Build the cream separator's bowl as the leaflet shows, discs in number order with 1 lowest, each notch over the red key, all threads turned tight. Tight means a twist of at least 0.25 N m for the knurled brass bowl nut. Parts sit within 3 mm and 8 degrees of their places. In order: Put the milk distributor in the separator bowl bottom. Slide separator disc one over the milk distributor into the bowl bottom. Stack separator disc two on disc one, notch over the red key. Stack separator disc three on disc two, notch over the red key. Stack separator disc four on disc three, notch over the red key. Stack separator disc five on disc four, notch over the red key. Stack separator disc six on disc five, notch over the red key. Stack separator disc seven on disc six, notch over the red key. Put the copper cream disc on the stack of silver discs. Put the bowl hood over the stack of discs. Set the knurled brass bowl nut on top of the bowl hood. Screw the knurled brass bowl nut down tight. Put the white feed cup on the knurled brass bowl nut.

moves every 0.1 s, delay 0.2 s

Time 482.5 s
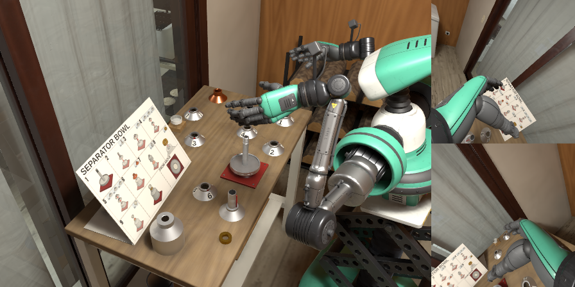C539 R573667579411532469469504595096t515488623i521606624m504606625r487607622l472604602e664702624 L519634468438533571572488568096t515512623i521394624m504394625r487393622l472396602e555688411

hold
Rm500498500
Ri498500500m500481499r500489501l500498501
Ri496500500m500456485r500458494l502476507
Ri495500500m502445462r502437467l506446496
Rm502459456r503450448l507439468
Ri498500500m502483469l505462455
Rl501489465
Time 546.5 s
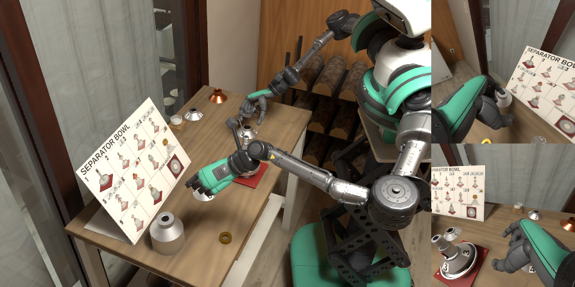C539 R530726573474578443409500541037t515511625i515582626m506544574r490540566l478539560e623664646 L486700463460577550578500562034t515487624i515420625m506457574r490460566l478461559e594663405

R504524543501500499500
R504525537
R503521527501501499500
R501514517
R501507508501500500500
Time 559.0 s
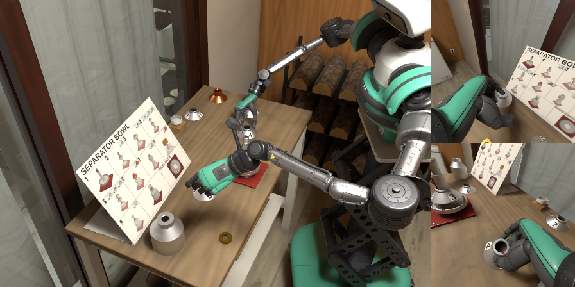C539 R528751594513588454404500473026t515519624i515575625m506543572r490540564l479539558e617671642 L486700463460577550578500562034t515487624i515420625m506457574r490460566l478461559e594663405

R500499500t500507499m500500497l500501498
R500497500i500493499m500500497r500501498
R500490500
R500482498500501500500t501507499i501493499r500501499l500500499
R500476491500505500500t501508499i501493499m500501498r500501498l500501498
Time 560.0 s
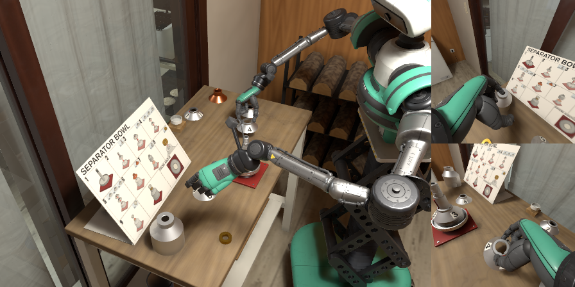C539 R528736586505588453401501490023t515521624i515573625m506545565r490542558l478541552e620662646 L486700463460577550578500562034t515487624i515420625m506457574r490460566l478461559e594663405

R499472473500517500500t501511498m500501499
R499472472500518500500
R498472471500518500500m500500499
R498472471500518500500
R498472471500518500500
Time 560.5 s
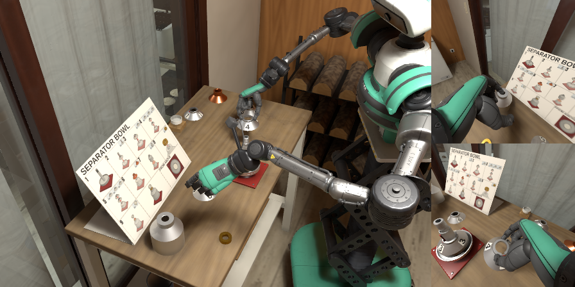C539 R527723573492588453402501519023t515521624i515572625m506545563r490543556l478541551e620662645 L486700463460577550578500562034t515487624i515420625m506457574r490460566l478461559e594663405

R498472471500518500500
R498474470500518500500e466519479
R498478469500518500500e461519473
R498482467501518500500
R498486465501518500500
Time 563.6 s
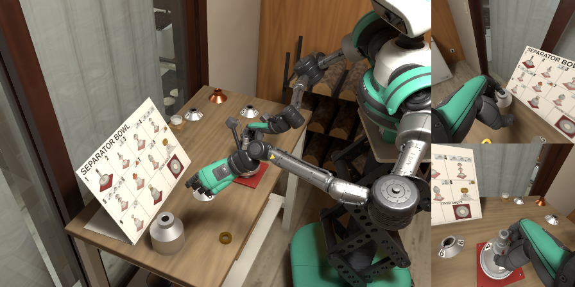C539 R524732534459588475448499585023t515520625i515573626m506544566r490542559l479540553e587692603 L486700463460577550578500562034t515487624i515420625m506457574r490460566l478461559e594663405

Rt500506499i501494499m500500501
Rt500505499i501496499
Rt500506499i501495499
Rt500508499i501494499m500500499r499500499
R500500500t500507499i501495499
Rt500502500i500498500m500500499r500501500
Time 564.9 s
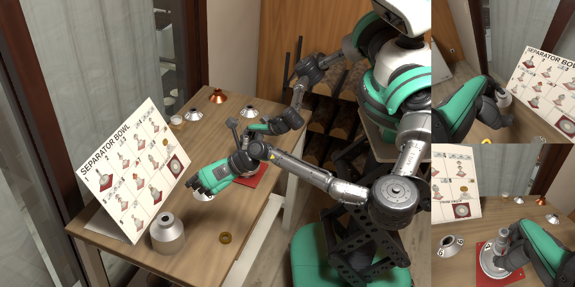C539 R524733534459588475448499585028t516516625i515576625m506544567r491542559l479540553e588692603 L486700463460577550578500562034t515487624i515420625m506457574r490460566l478461559e594663405

Rt500498500m500500505r499500502
Rm500500504r500500502l500500502
Rr500500502
R501498500r500500502l500500502
R504491503t499501500r500500502
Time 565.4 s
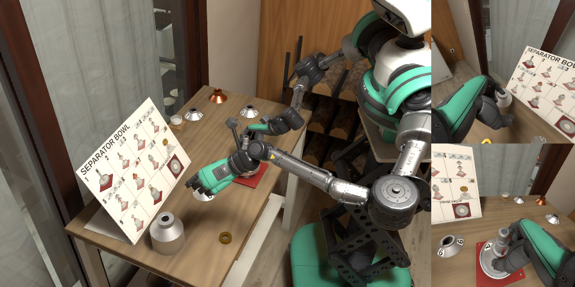C539 R524733534459588475448499585037t516511625i515582625m506544573r490542562l478540556e588692603 L486700463460577550578500562034t515487624i515420625m506457574r490460566l478461559e594663405

R509481507r500500502l500500502e499493509
R515468511e499490514
R518458515r500499501e500489517
R516455522r500499501l501499501e503487521
R511457529500501501500e506484526
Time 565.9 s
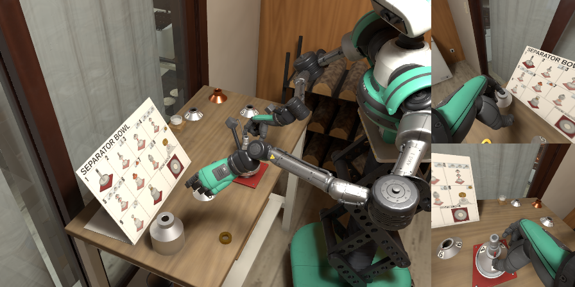C539 R530720538458588475448499585036t515512625i515582625m506544574r490541565l478540558e588689609 L486700463460577550578500562034t515487624i515420625m506457574r490460566l478461559e594663405

R500469540499501501500r500499501e513482533
R491483548499501501500e522481539
R491496553499501502500e531480542
R495504555499502502500e537479541
R500511555499502502500e542477539
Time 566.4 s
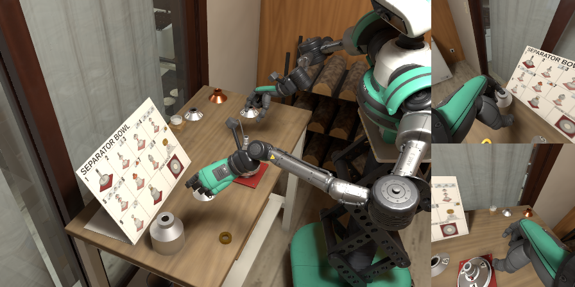C539 R530706557457586475449499586036t515512625i515582625m506544574r490540566l479539559e593681623 L486700463460577550578500562034t515487624i515420625m506457574r490460566l478461559e594663405

R504513554499501502500
R507514554499501502500
R508516553499502502500
R509517553499502502500
R509519552499501502500
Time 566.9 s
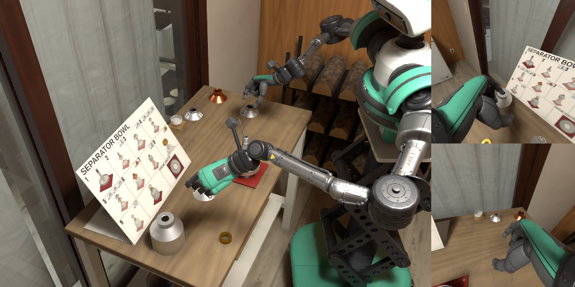C539 R531714589452584474451499587036t515512625i515582625m506544574r490540566l479539559e620664645 L486700463460577550578500562034t515487624i515420625m506457574r490460566l478461559e594663405

R509522551499501502500
R510524549499501502500
R510526548499502502500
R510529547499502502500
R509531543499501502500
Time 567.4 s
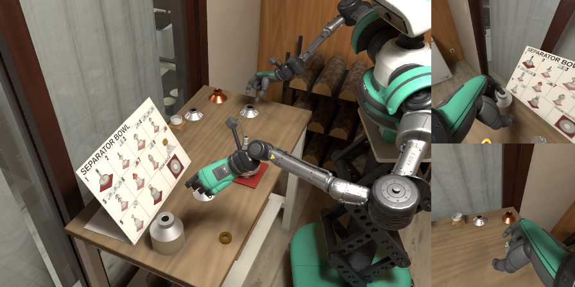C539 R535725614449582473453499588036t515512625i515582625m506544574r490540566l479539559e633651649 L486700463460577550578500562034t515487624i515420625m506457574r490460566l478461559e594663405

R509531538499501502500
R507524528
R505516518
R502508509500501500500
R501503503
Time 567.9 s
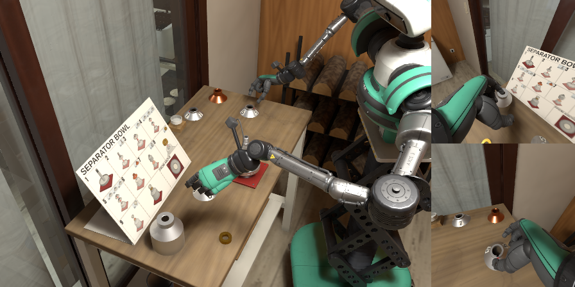C539 R539739633446580473454500589036t515512625i515582625m506544574r490540566l479539559e636648649 L486700463460577550578500562034t515487624i515420625m506457574r490460566l478461559e594663405

hold
hold
hold
R495506497i500499500
R490513495t500505500i500495500m500500499r500500499
R488518494t500501500i500498500m500500501r500501500
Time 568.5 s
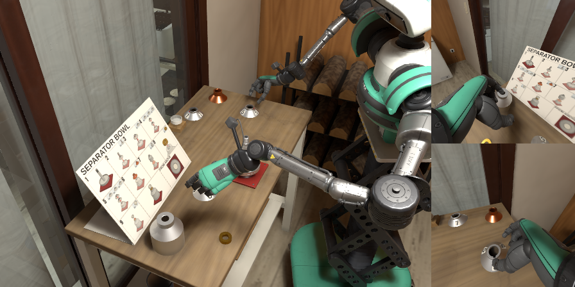C539 R539742634446580473455500589036t515512625i515582625m506544574r490540566l479539559e635650649 L486700463460577550578500562034t515487624i515420625m506457574r490460566l478461559e594663405

R490519494t500502500i500497500m500500501
R494517496i499500500r500500501
R498513498
R500507499i500501500
hold
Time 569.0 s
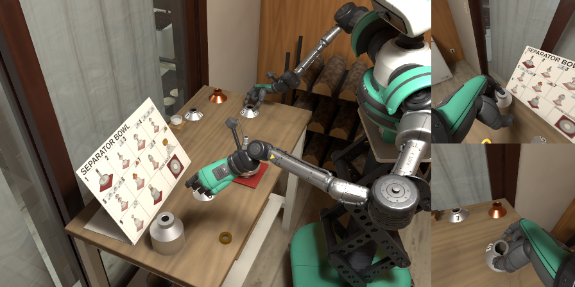C539 R534751632446580473455500589032t515514625i515578625m506544575r490540566l479539559e631659648 L486700463460577550578500562034t515487624i515420625m506457574r490460566l478461559e594663405

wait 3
R500499500
R499498500
hold
R500499500499500501500
hold
R500500501500500500500
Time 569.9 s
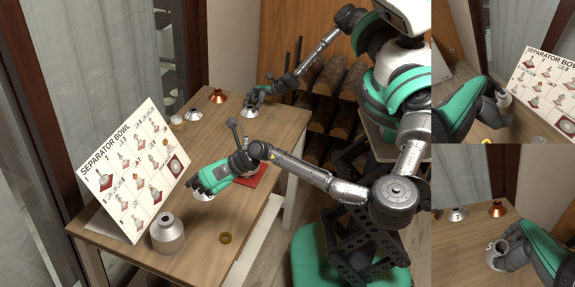C539 R534751632446580473455500589032t515514625i515579625m506544575r490540566l479539559e631660648 L486700463460577550578500562034t515487624i515420625m506457574r490460566l478461559e594663405

R500500501t500505500i500495500
hold
Rt500505500i500495500
Rt500501500i500499500
Rt500505499i500495499m500500499r500500499
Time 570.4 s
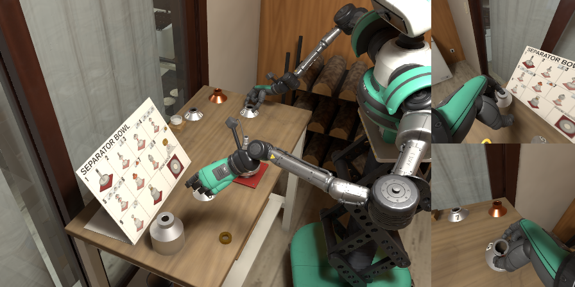C539 R534751632446579473455500589028t515517625i515576626m506544575r490540566l479539559e631659648 L486700463460577550578500562034t515487624i515420625m506457574r490460566l478461559e594663405

Rt501507499i501492499m500500497r500500497l500500498
Rt500507499
R500499500t500507499i501492499m500500497r500500497l501500497
R500498500i500493499m500500497r500500497
R500498500t500508499i500493499m500500497l500501498
R500493499t500509499i500492499m500500497r500500497l500501498
R500485498t500506499i500495499m500500497r500501498
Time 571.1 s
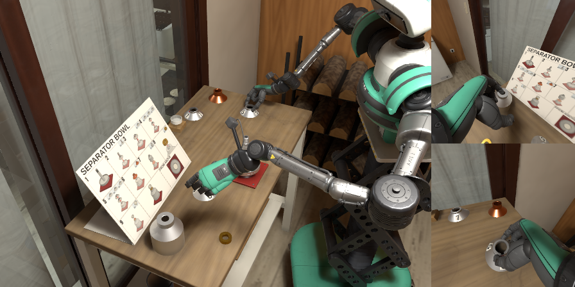C539 R534751632446579473455500589023t515520624i516572625m506544571r490540562l479539556e631659648 L486700463460577550578500562034t515487624i515420625m506457574r490460566l478461559e594663405

R499479491l500501499
R498477480500499500500t501505499i501495499r500501499
R496476469500498500500t501506499i501494499
R495475459500498500500t501507499i501493499l500500499
R494475453500498500500t501508499i501492499m500501498r500501498
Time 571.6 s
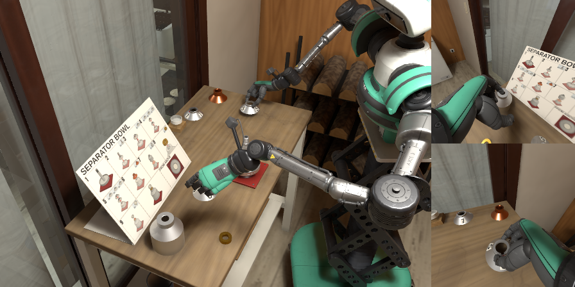C539 R534743628446579472455500589023t515520624i515573625m506544567r490541560l478541554e632655649 L486700463460577550578500562034t515487624i515420625m506457574r490460566l478461559e594663405

R494476452500498500500t501509498i501491498l500500498
R495476453500498500500t501511498i501490498m500501497r500501498l500501498e485512496
R495475452500497500500t501512498i501488498r499501498
R494475452
R494476452499498500500
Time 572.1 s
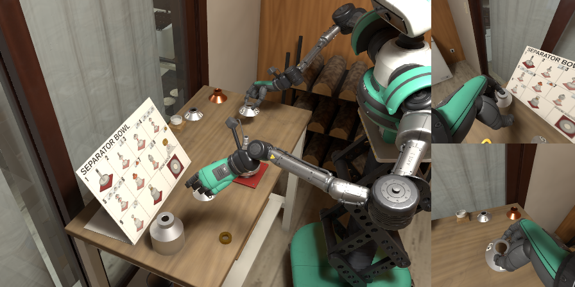C539 R531730604447580471452500588023t515521624i515572625m506545564r490542558l478541552e628659647 L486700463460577550578500562034t515487624i515420625m506457574r490460566l478461559e594663405

R494475452499497500500
R495475452500497500500
R495475452500498500500e467522480
R495476452500498500500e464520476
R494477452500498501500e463519472
